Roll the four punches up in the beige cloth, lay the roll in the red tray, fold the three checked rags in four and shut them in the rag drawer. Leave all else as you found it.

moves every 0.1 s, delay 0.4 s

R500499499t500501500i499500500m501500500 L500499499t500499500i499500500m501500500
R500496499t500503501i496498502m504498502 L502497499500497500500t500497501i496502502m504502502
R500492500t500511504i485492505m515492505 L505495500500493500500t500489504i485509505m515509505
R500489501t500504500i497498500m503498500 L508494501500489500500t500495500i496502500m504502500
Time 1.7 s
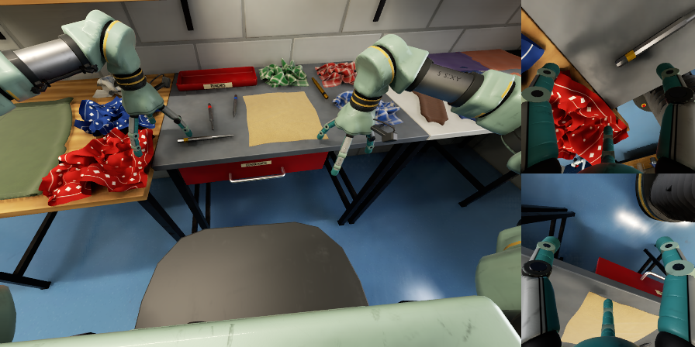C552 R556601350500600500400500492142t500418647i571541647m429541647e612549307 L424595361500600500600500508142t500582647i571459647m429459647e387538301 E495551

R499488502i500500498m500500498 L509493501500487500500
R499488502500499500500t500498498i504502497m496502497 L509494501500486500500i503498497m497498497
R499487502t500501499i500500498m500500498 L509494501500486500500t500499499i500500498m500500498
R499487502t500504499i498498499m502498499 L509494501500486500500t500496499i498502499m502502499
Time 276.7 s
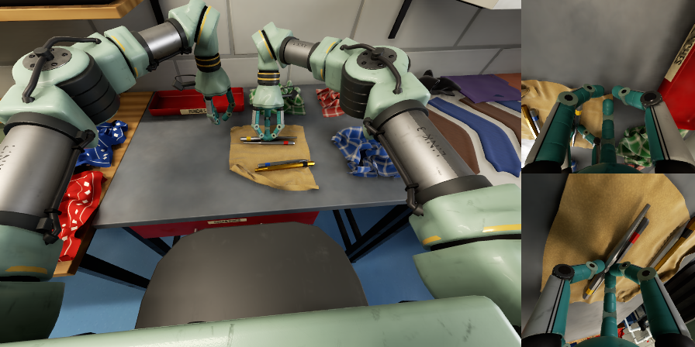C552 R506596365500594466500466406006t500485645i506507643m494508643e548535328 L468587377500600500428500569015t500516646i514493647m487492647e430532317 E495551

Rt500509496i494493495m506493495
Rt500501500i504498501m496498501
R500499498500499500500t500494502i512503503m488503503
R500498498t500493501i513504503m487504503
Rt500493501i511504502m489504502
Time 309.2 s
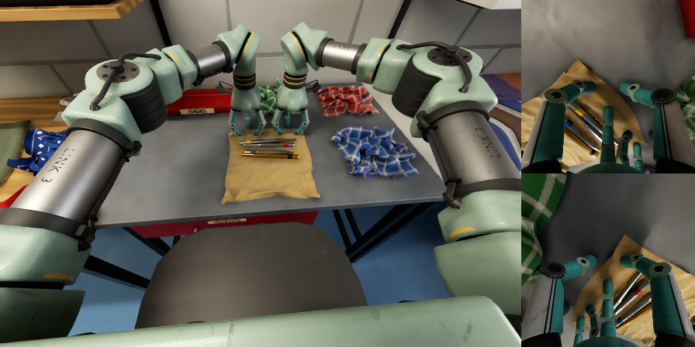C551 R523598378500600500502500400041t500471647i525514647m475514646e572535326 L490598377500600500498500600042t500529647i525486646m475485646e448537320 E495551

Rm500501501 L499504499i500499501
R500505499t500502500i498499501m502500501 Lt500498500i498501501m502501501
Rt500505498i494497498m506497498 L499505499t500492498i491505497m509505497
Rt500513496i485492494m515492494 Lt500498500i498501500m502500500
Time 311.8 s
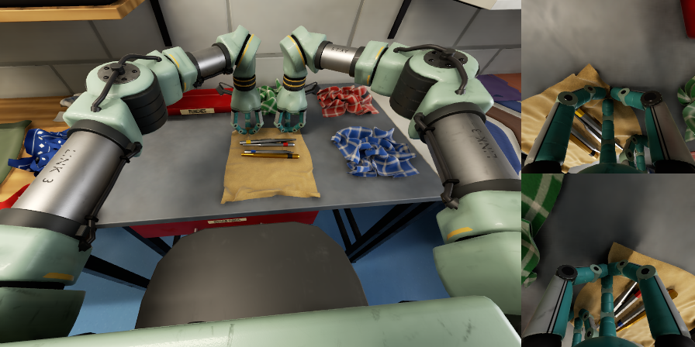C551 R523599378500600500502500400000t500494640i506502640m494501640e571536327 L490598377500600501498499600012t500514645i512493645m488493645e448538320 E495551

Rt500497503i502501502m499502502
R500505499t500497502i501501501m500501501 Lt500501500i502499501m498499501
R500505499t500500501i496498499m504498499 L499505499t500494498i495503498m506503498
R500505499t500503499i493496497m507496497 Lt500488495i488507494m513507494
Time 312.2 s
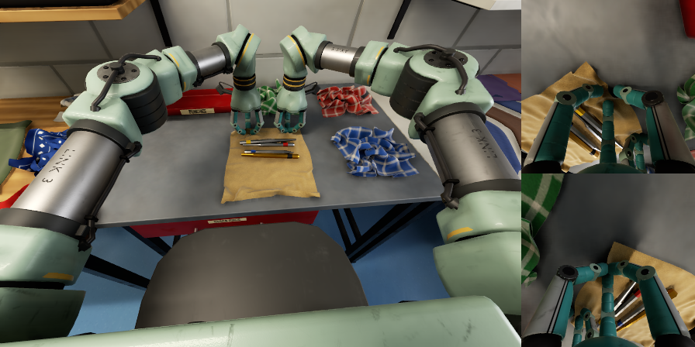C551 R518604381500600500501500400000t500493642i506503642m493503642e565541329 L484603380500600501499499600020t500518647i515491647m485491647e442543323 E495551

R500504499t500509496i486492491m514492491 Lt500480490i478513486m522513486
Rt500512494i483490488m517490488 Lt500476485i472516477m528516477
Rt500510495i484491489m515491489 Lt500482489i478512482m523513482
Rt500509495i485492490m514492490 L499502497i478512484
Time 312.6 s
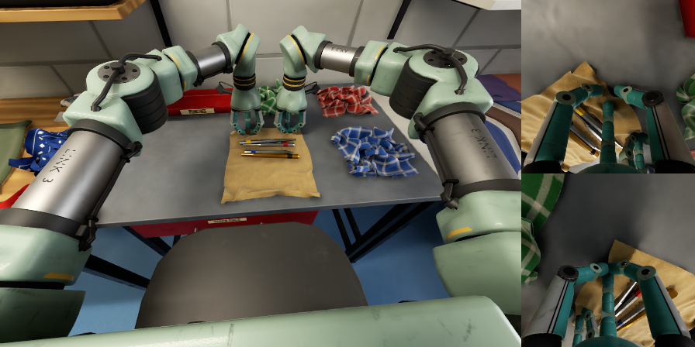C551 R518604381500600500501500400000t500493642i506504642m494503642e565541329 L484603380500600500499500600016t500517647i514492646m486492646e442543323 E495551

Rt500508496i487492492m513492492 L499503497i478512483
Rt500507497i488493493m511493493
Rt500506497i489494493m510493493 L500504498
Rt500506497i490494494m510494494
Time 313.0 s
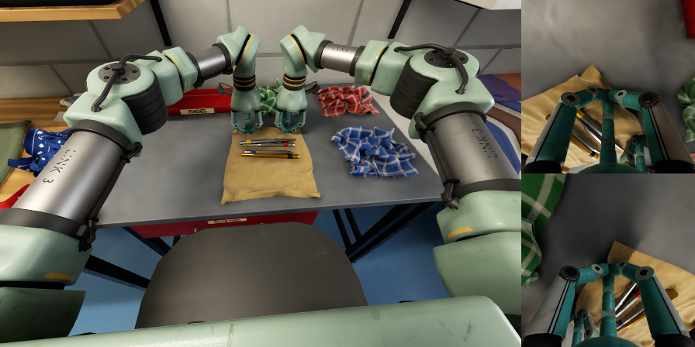C551 R523599378500600500502500400000t500494642i506503642m495504642e571535327 L490599377500600500498500600001t500509643i507496642m492496643e448538320 E495551

Rt500505498i491495495m509495495 Li478512484
Rt500507497i488493493m511493493 Lt500481488i476513481m524514481
Rt500515491i479488484m520488484 L500505498t500480487i475514479m525515479
R500504499t500518488i475486479m524486479 Lm526515479
Rt500519487i475485478m525485478
hold
Rt500519487i475485477 L499504498
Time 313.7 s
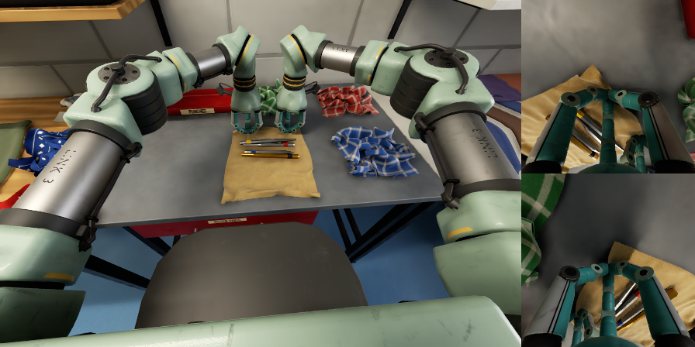C551 R518604381500600501501501400000t500494643i506503643m494504643e566541329 L484604380500600501499499600001t500509643i507496643m493496643e442543323 E495551

R500504498 Li474514479
Lm526514478
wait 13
R500497498 L499497497499500500500
R500491496499500500500 L500491496
R500485495 L500486495
R500482494 L500482493499500500500
R500482492 L499482492
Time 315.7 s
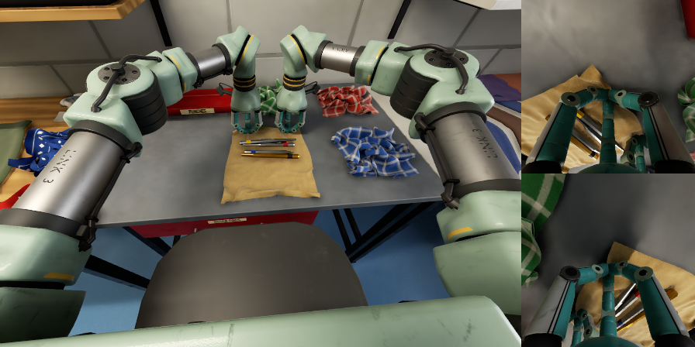C551 R523599379500600501502501400000t500494642i505503643m495503643e571535327 L490599378500600501498499600000t500508643i507497643m493496643e448538320 E495551

R500485492 L499485492
R500488493t500497504i502501504m498501504 L499489493
hold
Rt500499503i500500503m499500503
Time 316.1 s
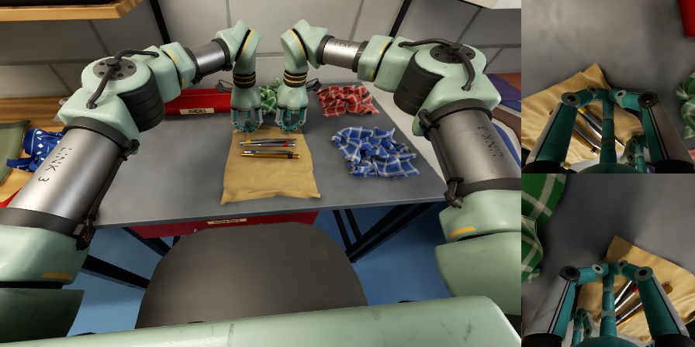C552 R523595377500600500502500400000t500494643i505503643m495503643e572532326 L490595376500600499498501600000t500509643i507497643m493496643e447535319 E495551

Rt500503501i496498501m503498501
Rt500505500i496498500m504498500
Rt500512493i485492490m515491490
Rt500506497i492495496m508495496
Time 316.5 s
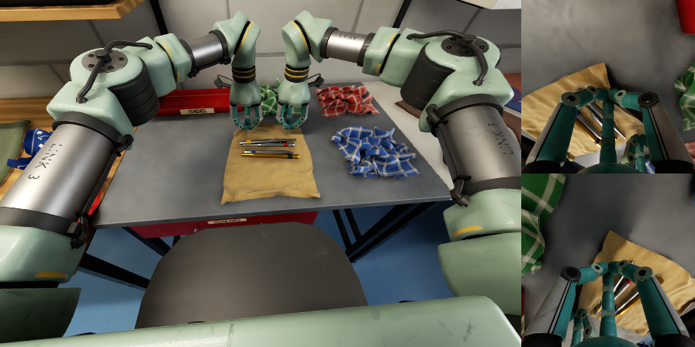C551 R523592375500600500502500400001t500491646i508504647m493504646e574531325 L490592374500600499498501600000t500509643i507497643m493496643e446533319 E495551

Ri493496496m507496496
hold
hold
hold
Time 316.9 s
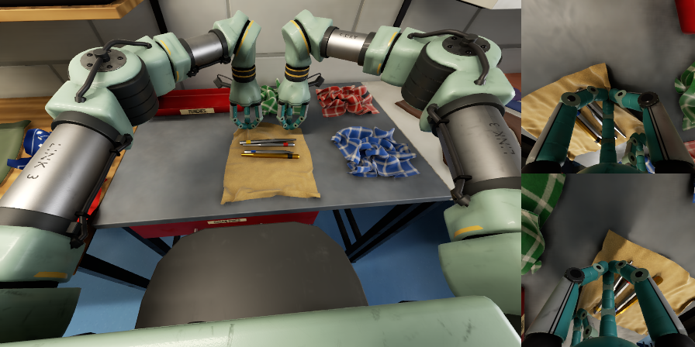C552 R523592375500600500502500400000t500493647i506504648m494504648e574531325 L490592374500600499498501600000t500509643i507497642m493496643e446533319 E495551

Rm506496496
hold
Rm506496497 Lt500479486
Rt500505498
hold
Ri494497496
hold
hold
Rm506497496
Rt500504497
hold
Ri494497497
hold
hold
Rm505497497
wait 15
Ri495497497
Rt500502499i497498498m503498498
R500499499t500495500i504502499m496502499
hold
Rt500488500i511506500m489506500
R500500499t500496500i505503501m495503501
Rt500491500i509505501m491505501
R500500499t500496500i504503500m496502500
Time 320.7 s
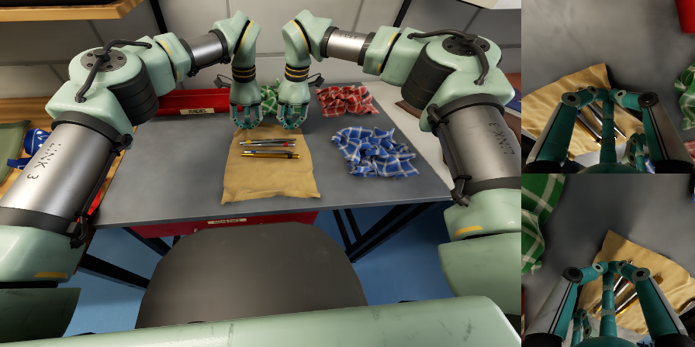C551 R523592375500600500502500400002t500490647i508504647m492504646e573531325 L490592374500600499498501600000t500509643i507497642m493496643e446533319 E495551

R500500499501500500500t500492500i507504500m493504500
R500500499t500497500i503502500m497502500
R500501499t500494500i505503500m495503500
R500501499t500497500
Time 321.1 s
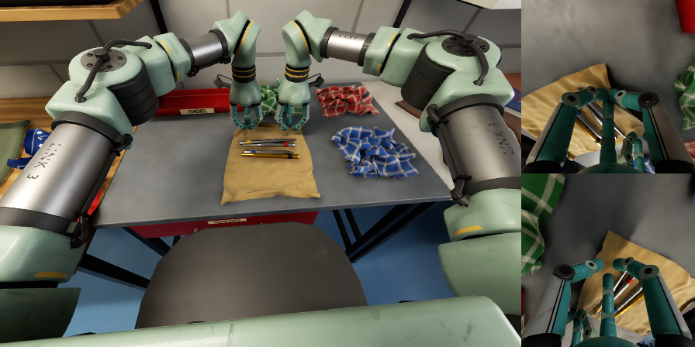C551 R524592375500600500502500400021t500481647i516509647m484509647e574531325 L490592374500600499498501600000t500509643i507497642m493496643e446533319 E495551

R500501499t500494500i505503500m494503500
R500502499t500497500i503502500m497502500
R499504499t500497500i503502500m497502500
R499506499t500498500i502501500m498501500
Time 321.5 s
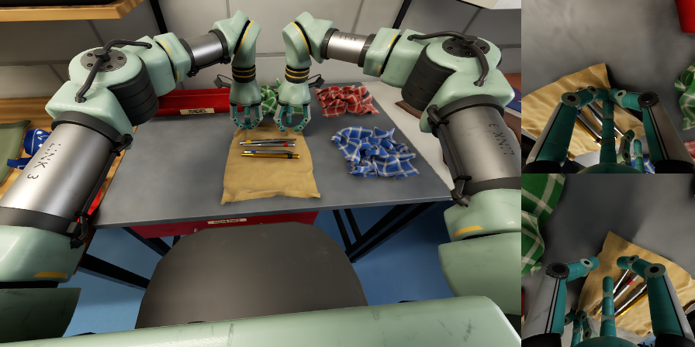C551 R524593375500600500502500400034t500475647i521512647m479512647e574531325 L490592374500600499498501600000t500509643i507497642m493496643e446533319 E495551

R499509499
R500510499
R500508498
hold
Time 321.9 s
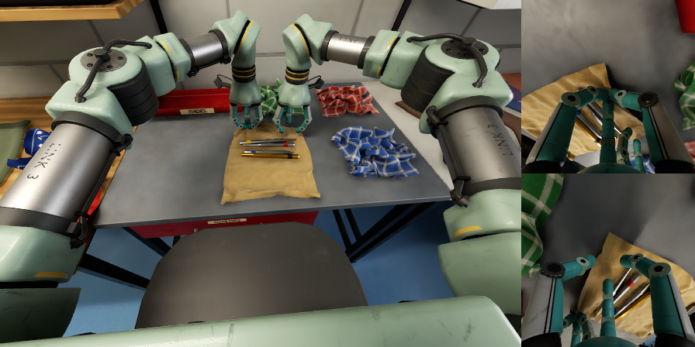C551 R524594375500600500502500400043t500470647i525515647m475515647e574532325 L490592374500600499498501600000t500509643i507497642m493496643e446533319 E495551

hold
hold
hold
R499500499
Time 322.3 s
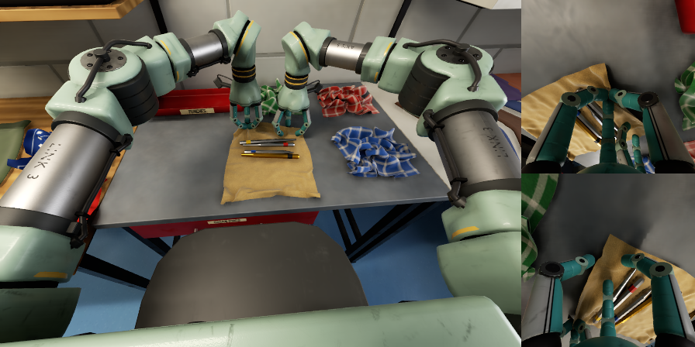C551 R524598375500600500502500400045t500469647i526515647m473515647e574534326 L490592374500600499498501600000t500509643i507497642m493496643e446533319 E495551

R499501499
R499503499
R499504499
hold
R500504499m499501500
Ri500501500
hold
Rt500502500i498499500m502499500
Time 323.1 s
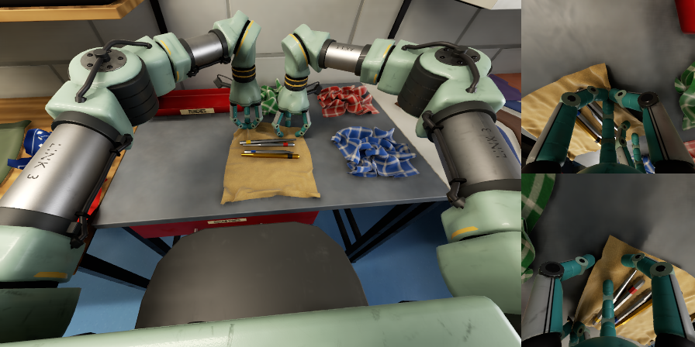C551 R524598376500600500502500400045t500469647i527515647m474515646e574535326 L490592374500600499498501600000t500509643i507497642m493496643e446533319 E495551

Rt500507498i491495498m508495498
Rt500514495i483490494m516490494
Rt500515494i482489492m518489492
Rt500513495i485491493m515491493
R499501498t500505500i495497499m506497499
R499500498t500499502i502502503m498502503
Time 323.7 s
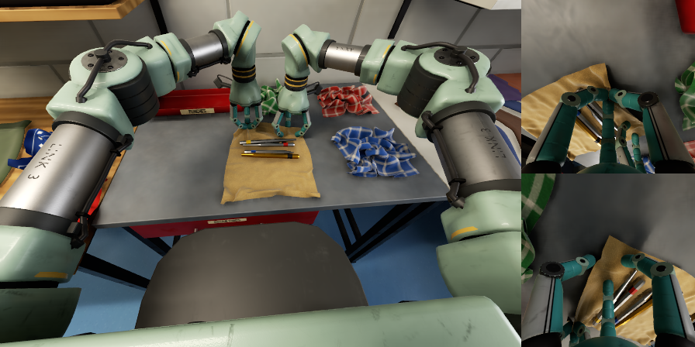C551 R524598376500600500502500400036t500473646i522513645m477513645e574535326 L490592374500600499498501600000t500509643i507497642m493496643e446533319 E495551

R499501498t500496504i505503505m495503505
R499503499i505503504m495503504
R499504499i504502503m496502503
Rt500496503m496502503
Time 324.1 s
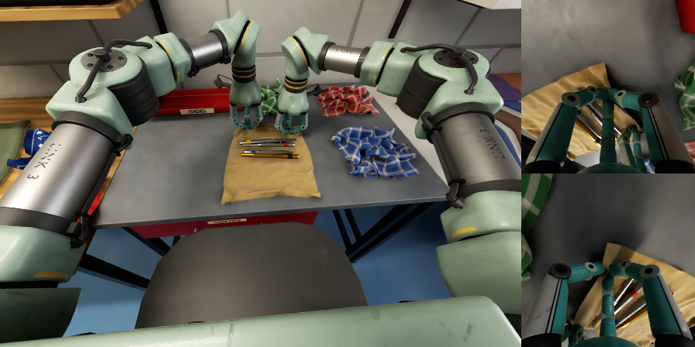C552 R524599375500600500502500400004t500487641i507504640m492504640e574535326 L490592374500600499498501600000t500509643i507497642m493496643e446533319 E495551

Ri504502503
R500504499t500495503i505503503m495503503
Rt500492503i507504503m493504503
Rt500490504i509505504m491505504
